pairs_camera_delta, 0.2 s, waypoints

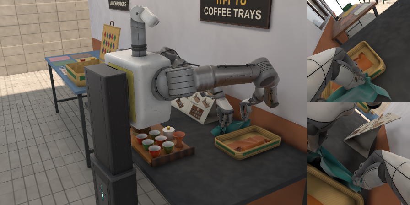R 528 93 1748, 5 93 36, -45 -30 84, 0, tips 18 45 135, 26 53 135, 8 55 136, -11 47 60. L 387 124 1686, 4 93 36, -45 -31 84, 0, tips 17 -41 135, 25 -54 135, 4 -51 134, -11 -47 60. Base. Camera 828, -4 -93 -36

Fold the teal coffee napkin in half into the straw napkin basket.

R: position x=+12 y=+16 z=-20 rotation rx=-0.2 ry=+0.0 rz=+0.0 thumb thumb_x=+2 thumb_y=+19 thumb_z=-8 index index_x=-3 index_y=-9 index_z=-4 middle middle_x=-2 middle_y=-11 middle_z=-6 ring ring_x=+0 ring_y=-1 ring_z=+0 | L: position x=+12 y=+16 z=-20 rotation rx=+0.0 ry=+0.1 rz=-0.2 grip=+1 thumb thumb_x=+3 thumb_y=-26 thumb_z=-10 index index_x=-3 index_y=+10 index_z=-4 middle middle_x=+1 middle_y=+8 middle_z=-5 ring ring_x=+0 ring_y=+0 ring_z=+0 | base forward=+0 left=+0 turn_left=+0.0
